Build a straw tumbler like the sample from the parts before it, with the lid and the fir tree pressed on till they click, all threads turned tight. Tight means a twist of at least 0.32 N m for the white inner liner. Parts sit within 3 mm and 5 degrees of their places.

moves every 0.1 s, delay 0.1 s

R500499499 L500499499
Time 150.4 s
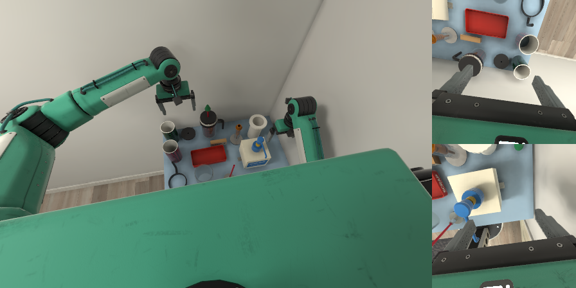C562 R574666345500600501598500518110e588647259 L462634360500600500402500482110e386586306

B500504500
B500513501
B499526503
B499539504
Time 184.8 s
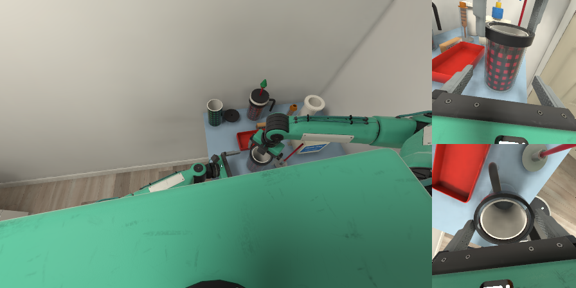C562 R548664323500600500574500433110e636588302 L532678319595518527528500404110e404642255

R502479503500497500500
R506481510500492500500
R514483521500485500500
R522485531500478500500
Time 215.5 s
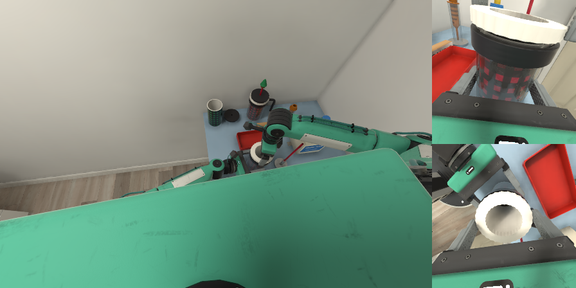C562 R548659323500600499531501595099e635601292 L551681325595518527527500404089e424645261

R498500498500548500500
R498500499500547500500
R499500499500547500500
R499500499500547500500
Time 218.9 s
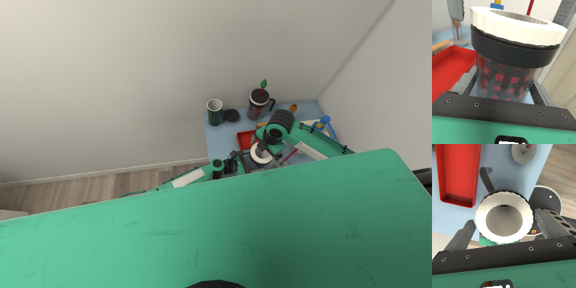C562 R548660324498600500571501429110e627619277 L551681325595518527528500404089e424645261

R499499499500447501500
R499499499499447501500
R500499499499447501500
R500499499500446501500
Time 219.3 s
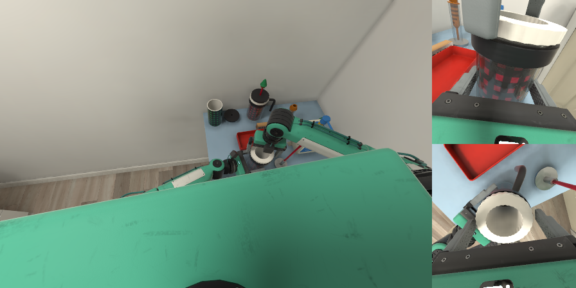C562 R547660324498600499599502490110e631613282 L551681325595518527528500404089e424645261

R499499499500446501500
R499498498500447500500
R499499499500448500500
R499499499500446501500
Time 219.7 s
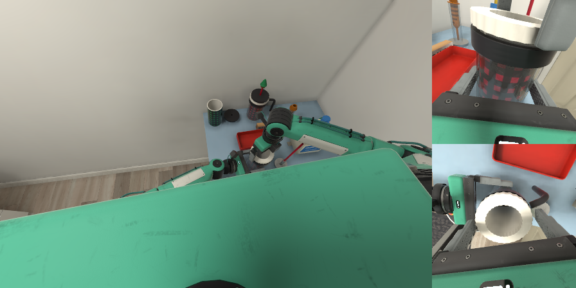C562 R548660324499600498571502571110e633605289 L551681325595518527528500404089e424645261

R499499499500447501500
R500499499500447501500
R499499499500447501500
R499499499500447501500
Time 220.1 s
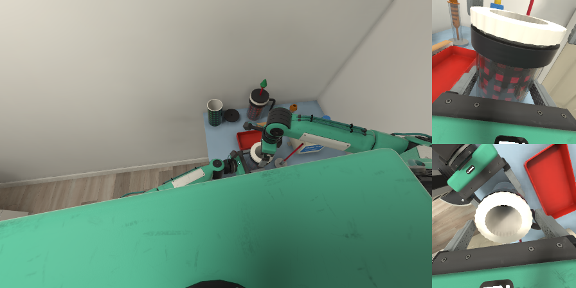C562 R548660324500600498510502599110e634601292 L551681325595518527528500404089e424645261

R499499499500447500500
R500499499500446501500
R499498499501446501500
R499498498501447501500
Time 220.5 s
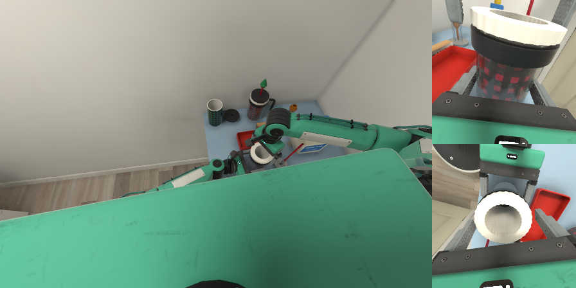C562 R548660324501600498437502577110e635597296 L551681325595518527528500404089e424645261

R499499498500450501500
R500500499500469501500
R500499499500489500500
hold
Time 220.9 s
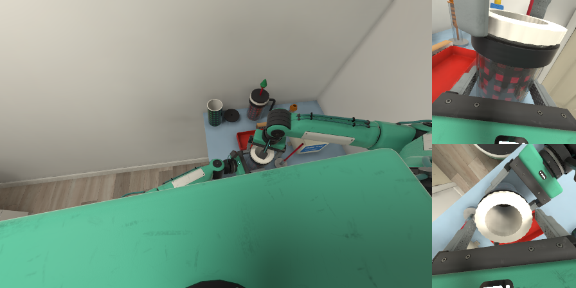C562 R548660324500600500405500531110e636593298 L551681325595518527528500404089e424645261

hold
R499499499501501500460
R499499499501503500460
R499499499500506500460
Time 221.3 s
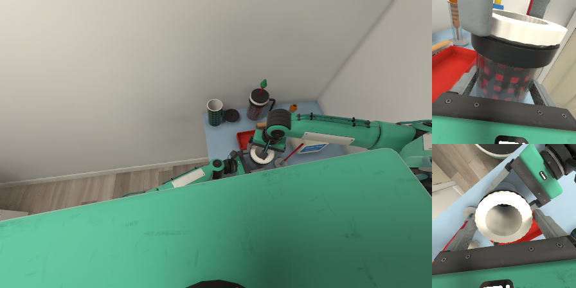C562 R548660324501600500405500531099e636593298 L551681325595518527528500404089e424645261

R499499499500510500490
R499499499500519500490
R499499499500530500490
R499499499500542500500
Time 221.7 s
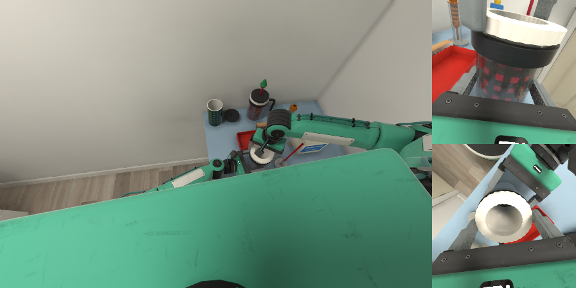C562 R548660324500600500414500551098e636594297 L551681325595518527527500404089e424645261

R499499499501551500500
R499500499501555500500
R499499499501555500500e498508494
R499499499500555499500
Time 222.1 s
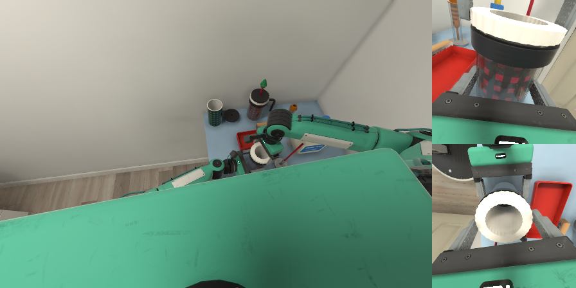C562 R548660324500600499471500596098e635598294 L551681325595518527528500404089e424645261

R498499499500556499500
R499500499501556500500
R499500499501556500500
R499500499501556499500
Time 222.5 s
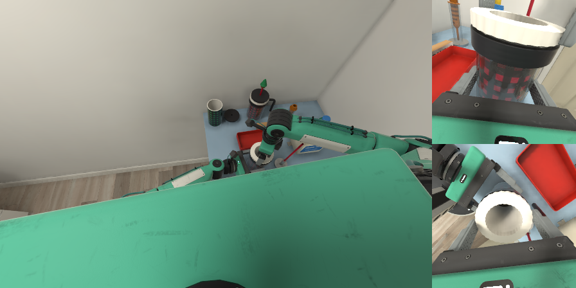C562 R548660324499600500559501581098e634603289 L551681325595518527528500404089e424645261

R499500500501556499500
R499500500501556499500
R499500500501556499500
R499500499501555499500
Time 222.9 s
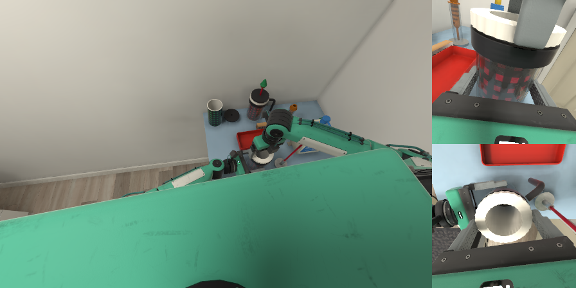C562 R547660324499600500598501522098e633608286 L551681325595517527528499404089e424645261

R500500499501554499500
R500500499501545499500
R500500500500534499500
R499500500500525499500
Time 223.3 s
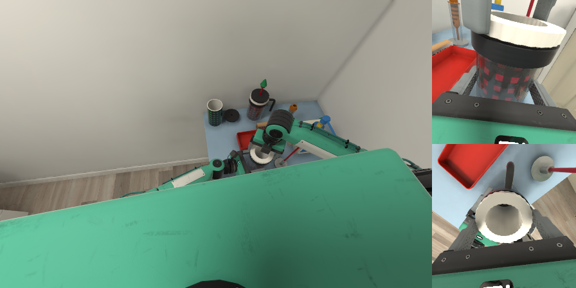C562 R547660324499600501588501453098e629616279 L551681325595518527528499404089e424645261

R499500499500520499500
R500500499500517499500
R500500499500516499500
R500500499500516499500
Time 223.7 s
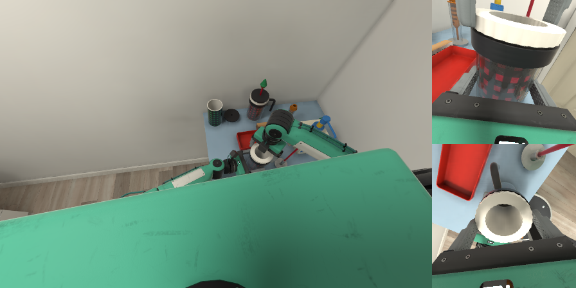C562 R548660324499600501569501428098e627620276 L551681325595518527527499404089e424645261

R500500499500517499500e495506498
R500500499500518499500
R499500499499517499500
R499500499499511499500
